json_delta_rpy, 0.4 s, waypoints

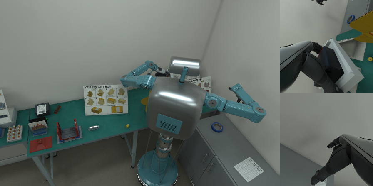R 339 -529 338, -12 -13 -98, 47 -88 7, 69, tips 15 -11 123, 15 104 124, 6 44 74. L 473 221 315, 44 -12 -89, -15 97 -21, 96, tips 15 24 117, 22 -111 119, 5 -110 123. Base. Camera -1062 -57 1472, 70 23 -68, 37 -93 6

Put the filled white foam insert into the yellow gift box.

{"right": {"position": {"x": -0.2, "y": -0.1, "z": 0.0}, "thumb": {"thumb_x": -0.1, "thumb_y": 0.5, "thumb_z": 0.0}, "index": {"index_x": 0.7, "index_y": -0.4, "index_z": 0.2}, "middle": {"middle_x": 0.0, "middle_y": 0.0, "middle_z": 0.1}}, "left": {"position": {"x": -36.9, "y": -75.0, "z": 39.0}, "rotation": {"roll": -0.5, "pitch": 0.6, "yaw": -16.1}, "thumb": {"thumb_x": -2.0, "thumb_y": -12.5, "thumb_z": 4.0}, "index": {"index_x": -0.7, "index_y": 9.3, "index_z": 3.2}, "middle": {"middle_x": -0.1, "middle_y": 12.9, "middle_z": 1.8}}}
